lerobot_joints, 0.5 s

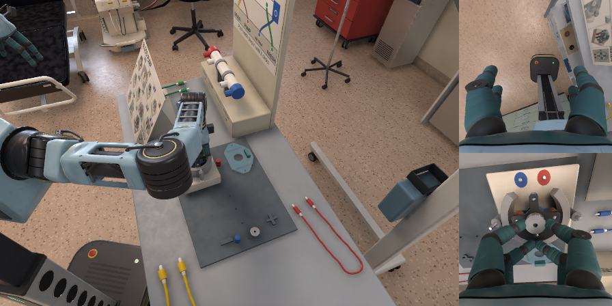R joints 40 107 -56 115 -84 72 164, 338 -478 115, 0 1 -100, 90 44 0, 22, tips 19 -19 130, 19 19 131, -19 5 127, -19 -7 127. L joints 105 35 -72 94 -75 115 -26, 446 138 356, 0 0 -100, 0 -100 0, 112, tips 19 66 131, 19 -66 131, -19 -66 131, -19 66 131. Torso joints 736. Base. Camera -233 -677 848, 62 10 -78, 16 -99 0
{"right_j1.pos": 40.3, "right_j2.pos": 106.9, "right_j3.pos": -55.7, "right_j4.pos": 114.6, "right_j5.pos": -83.6, "right_j6.pos": 71.7, "right_j7.pos": 164.4, "right_grip.pos": 20, "right_thumb_x.pos": 18.5, "right_thumb_y.pos": -19.1, "right_thumb_z.pos": 130.4, "right_index_x.pos": 18.6, "right_index_y.pos": 19.1, "right_index_z.pos": 130.7, "right_middle_x.pos": -18.6, "right_middle_y.pos": 5.1, "right_middle_z.pos": 126.7, "right_ring_x.pos": -18.6, "right_ring_y.pos": -6.9, "right_ring_z.pos": 127.1, "left_j1.pos": 104.9, "left_j2.pos": 35.3, "left_j3.pos": -72.5, "left_j4.pos": 94.0, "left_j5.pos": -74.8, "left_j6.pos": 114.6, "left_j7.pos": -26.0, "left_grip.pos": 100, "left_thumb_x.pos": 18.6, "left_thumb_y.pos": 66.1, "left_thumb_z.pos": 131.0, "left_index_x.pos": 18.6, "left_index_y.pos": -66.1, "left_index_z.pos": 131.0, "left_middle_x.pos": -18.6, "left_middle_y.pos": -66.1, "left_middle_z.pos": 131.0, "left_ring_x.pos": -18.6, "left_ring_y.pos": 66.2, "left_ring_z.pos": 131.0, "t1.pos": 736.1, "forward.pos": 0.0, "left.pos": 0.0, "turn_left.pos": 0.0}

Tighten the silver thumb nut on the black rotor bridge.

{"right_j1.pos": 39.9, "right_j2.pos": 104.0, "right_j3.pos": -53.5, "right_j4.pos": 114.8, "right_j5.pos": -85.3, "right_j6.pos": 74.0, "right_j7.pos": 119.5, "right_grip.pos": 29, "right_thumb_x.pos": 18.6, "right_thumb_y.pos": -23.2, "right_thumb_z.pos": 130.5, "right_index_x.pos": 18.6, "right_index_y.pos": 24.5, "right_index_z.pos": 130.8, "right_middle_x.pos": -18.6, "right_middle_y.pos": 9.1, "right_middle_z.pos": 126.8, "right_ring_x.pos": -18.6, "right_ring_y.pos": -10.9, "right_ring_z.pos": 127.2, "left_j1.pos": 104.9, "left_j2.pos": 35.3, "left_j3.pos": -72.5, "left_j4.pos": 94.0, "left_j5.pos": -74.8, "left_j6.pos": 114.6, "left_j7.pos": -26.0, "left_grip.pos": 100, "left_thumb_x.pos": 18.6, "left_thumb_y.pos": 66.1, "left_thumb_z.pos": 131.0, "left_index_x.pos": 18.6, "left_index_y.pos": -66.1, "left_index_z.pos": 131.0, "left_middle_x.pos": -18.6, "left_middle_y.pos": -66.1, "left_middle_z.pos": 131.0, "left_ring_x.pos": -18.6, "left_ring_y.pos": 66.1, "left_ring_z.pos": 131.0, "t1.pos": 736.1, "forward.pos": 0.0, "left.pos": 0.0, "turn_left.pos": 0.0}
